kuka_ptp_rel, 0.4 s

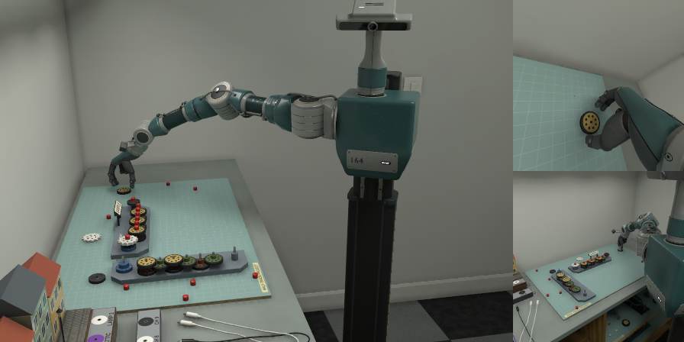R joints 83 116 -127 42 112 -29 22, -48 -884 44, 0 0 -100, -7 -100 0, 57, tips 15 10 125, 24 83 125, 7 83 125, -10 40 66, -22 39 59. Torso joints 680. Base. Camera 1489 213 702, -89 -34 -32, -35 94 -1

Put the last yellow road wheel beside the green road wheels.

PTP_REL {A1 5.32, A2 -0.89, A3 -4.75, A4 -2.41, A5 0.22, A6 0.70, A7 -1.18}
GRIP(57.5)
